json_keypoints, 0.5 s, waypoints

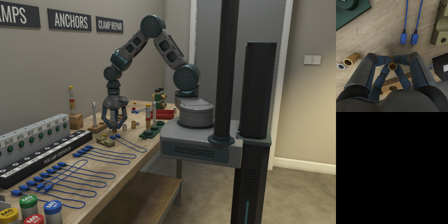R 494 -113 39, 0 0 -100, 94 33 0, 18, tips 0 -16 158, 19 0 157, 0 21 158, -19 0 157. Base. Camera -146 1024 452, 29 -92 -26, -95 -31 1
{"arm": {"points": [493.5, -113.0, 159.3, 475.9, -119.6, 39.3, 511.8, -106.9, 39.3], "thumb": [0.0, -16.4, 157.6], "index": [19.1, 0.0, 157.0], "middle": [0.0, 20.7, 157.7], "ring": [-18.5, 0.0, 157.2]}, "base": [0.0, 0.0, 0.000]}

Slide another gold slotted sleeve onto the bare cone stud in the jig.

{"arm": {"points": [378.3, -185.6, 294.7, 367.7, -191.5, 174.8, 387.9, -179.9, 174.7], "thumb": [0.0, -7.9, 153.6], "index": [8.2, 0.0, 152.0], "middle": [0.0, 6.8, 151.7], "ring": [-7.5, 0.0, 152.0]}}
